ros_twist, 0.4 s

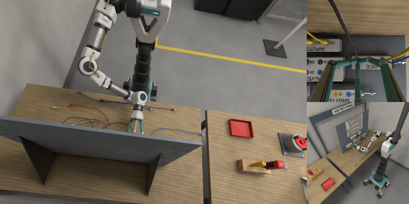R 682 17 918, 97 1 -24, 11 87 48, 3, tips 0 -7 199, 7 3 196, -7 4 196. Base. Camera 911 23 1964, -45 7 -89, -10 99 13

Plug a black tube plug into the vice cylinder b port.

twist: {linear: {x: -0.015, y: 0.000, z: 0.000}, angular: {x: 0.00, y: 0.00, z: 0.00}}
gripper: {position: 0.003}
thumb: {thumb_x: 0.000, thumb_y: 0.000, thumb_z: 0.000}
index: {index_x: 0.000, index_y: 0.000, index_z: 0.000}
middle: {middle_x: 0.000, middle_y: 0.000, middle_z: 0.000}
cmd_vel: {linear: {x: 0.000, y: 0.000}, angular: {z: 0.000}}
